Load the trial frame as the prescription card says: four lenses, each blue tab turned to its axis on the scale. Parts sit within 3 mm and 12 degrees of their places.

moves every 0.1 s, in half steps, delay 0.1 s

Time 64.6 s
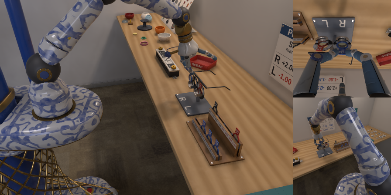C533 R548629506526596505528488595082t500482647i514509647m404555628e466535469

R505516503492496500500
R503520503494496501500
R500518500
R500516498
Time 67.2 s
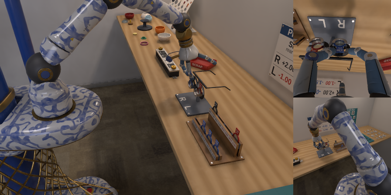C533 R549636509525597502526491596094t500473647i523513647m404555628e468540474

R495498519
R496500518
R494500515
R496500509
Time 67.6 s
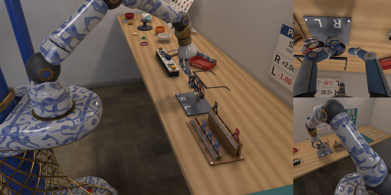C533 R548636513525597502526491596094t500473647i523513647m404555628e468541476

hold
hold
R495484503
R489468502
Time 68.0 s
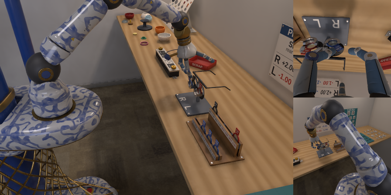C533 R548636514525597502526491596094t500473647i523513647m404555628e468541476

R486452482
R490450456
R502466422
R512488398500502502500
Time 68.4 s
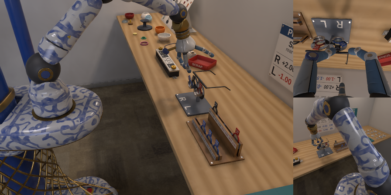C533 R546626508526597502525491596094t500473647i523513647m404555628e464535473

R516500389
R517502387501502502500
R517500387501502502500
R517502387501504502500
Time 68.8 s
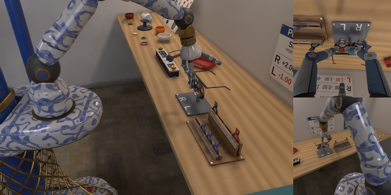C533 R549626485525597503527491596094t500473647i523513647m404555628e463531461

R516502389
R516500389501502502500
R516500389501502502500
R517502387
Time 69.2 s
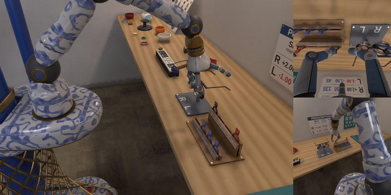C533 R552626461523597503529490595094t500473647i523513647m404555628e464530450

R517502387500502502500
R516504389501502502500
R515518401
R514534415500502500500
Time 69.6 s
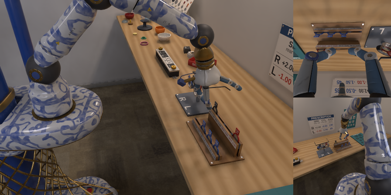C533 R555627437522597504530489595094t500473647i523513647m404555628e467532438

R513554447
R510564476
R506556493
R504538501
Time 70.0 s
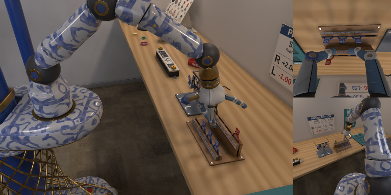C533 R557639427522598504531489595094t500473647i523513647m404555628e472538432

R501520502
hold
hold
hold
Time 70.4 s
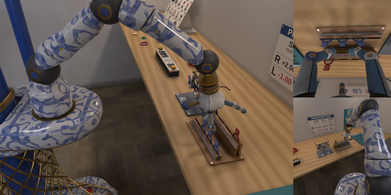C533 R558642427522597504531489595094t500473647i523513647m404555628e474541431

hold
R500510500
R498520500
R500526500502502500500
R500528500
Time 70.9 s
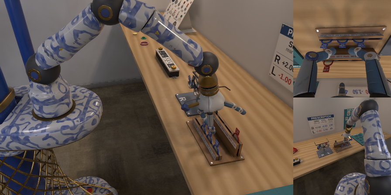C533 R557645427522597504531489595094t500473647i523513647m404555628e474541431

R500524500
R500518502
R500508500
hold
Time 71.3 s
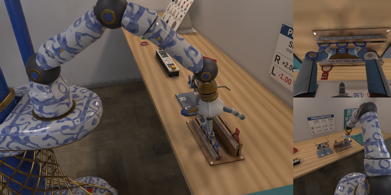C533 R558650428522597505532488594094t500473647i523513647m404555628e476544431

hold
hold
Rt500510500i492495500
hold
hold
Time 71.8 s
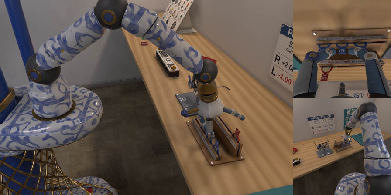C533 R558650427522597505532488594091t500476647i521513647m404555628e476544431

hold
Rt500503499i496497498
Rt500504498i494495497
Rt500505498i493494496
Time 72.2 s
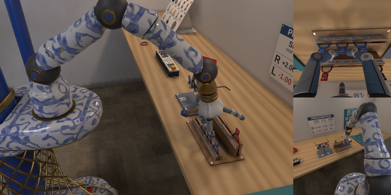C533 R558650427522597505532488594083t500482647i517510647m404555628e476544431

Rt500506498i492493496
Ri492491496
Rt500506498i492490496
hold
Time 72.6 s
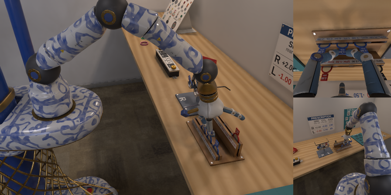C533 R558650427522597505532488594082t500482647i515510647m404555628e476544431

hold
R500486500
R500470500
R498452500
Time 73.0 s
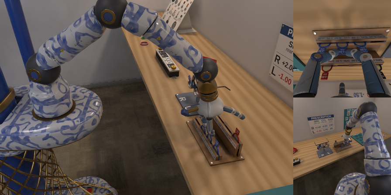C533 R558648427522597505532488594082t500482647i515510647m404555628e476543431

R496438501
R495420505
R493408513500498500500
R490418541
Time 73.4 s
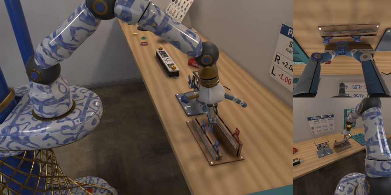C533 R557634428522597504532488594082t500482647i514510647m404555628e471537432

R489438573500498500500
R488464596499498498500
R487482606
R487488608500498498500
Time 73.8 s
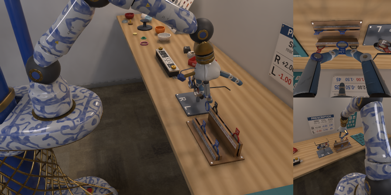C533 R554622444524597504530489595082t500482647i514510647m404555628e465530439

R487488608
R487488608500498498500e489494553
R487490608
R487492606500498498500
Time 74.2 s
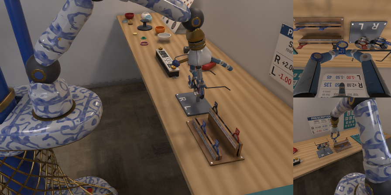C533 R552620467525597504529489595082t500482647i514510647m404555628e463528449

R489500598
R498524578500498500500
R506546553
R509548525
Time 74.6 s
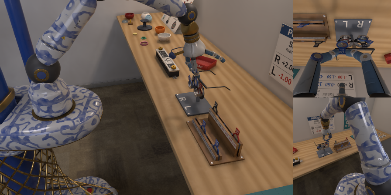C533 R551622486525597504528489595082t500482647i514510647m404555628e463530459

R506534508
R502518500
hold
hold
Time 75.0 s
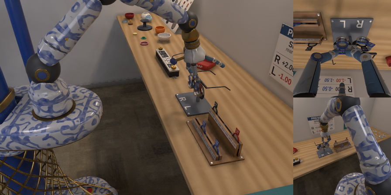C533 R552629488525597504528489595082t500482647i514510647m404555628e467534461

hold
hold
R504506501500496500500
R508514500500494500500
R508518500
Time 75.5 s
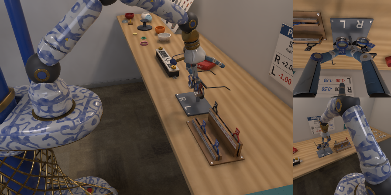C533 R553630488525597505526489596082t500482647i514510647m404555628e467534461

R504518501500498500500
R500516502
R500516500
R500514500
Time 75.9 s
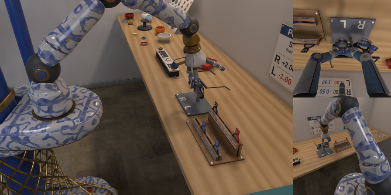C533 R553634488525597505524489596082t500482647i514510647m404555628e469536461

R500514500
hold
hold
hold
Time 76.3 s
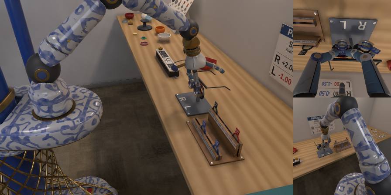C533 R553636488525597505525489596082t500482647i514510647m404555628e470537461

Rt500490500i508504500
Rt500489498i507504499
Rt500491497
Rt500494500i506503500
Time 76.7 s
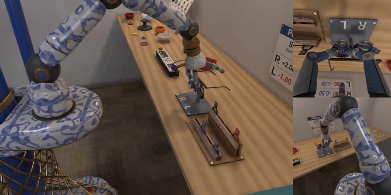C533 R553636488525597505525489596091t500473646i520512646m404555628e470537461

Rt500500501i503501500
Rt500502501
hold
Rt500502500
hold
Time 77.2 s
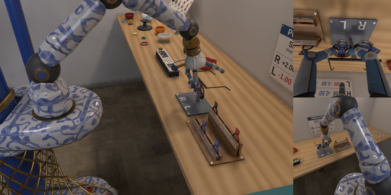C533 R553636488525597505525489596094t500473646i523514646m404555628e470537461

hold
R504500493
R507498487
R508496483
R507496481
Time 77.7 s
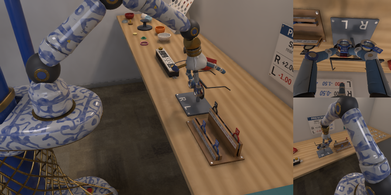C533 R554636487525597505525489596094t500473646i523514646m404555628e471537460

R505496479
R505498479
R504500482
R504502484
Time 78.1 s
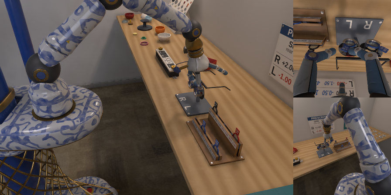C533 R555635482525597505525489596094t500473646i523514646m404555628e471537458

R502500490
hold
hold
hold
